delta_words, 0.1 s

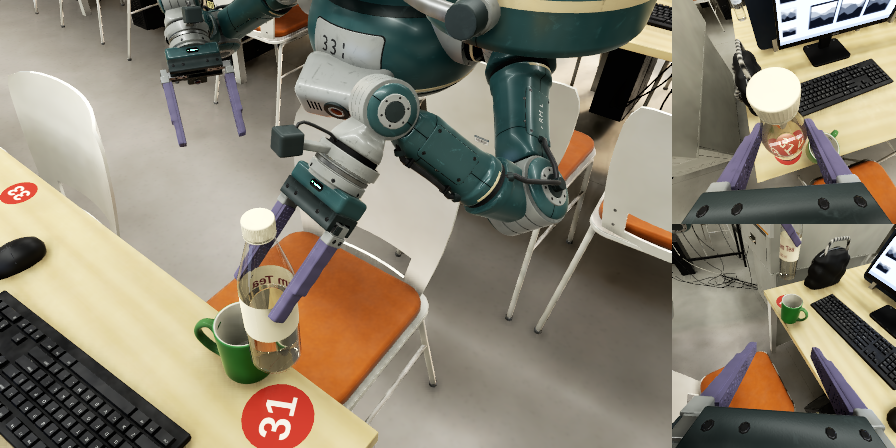R -197 459 717, 25 65 -72, -94 -1 -33, 80. L -82 439 380, -55 71 -43, -61 0 79, 59. Camera 1442, -1 67 74, 100 1 0

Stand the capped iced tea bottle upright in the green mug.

R right 0 L left 33 up 1 away 42 cw 2 close 6
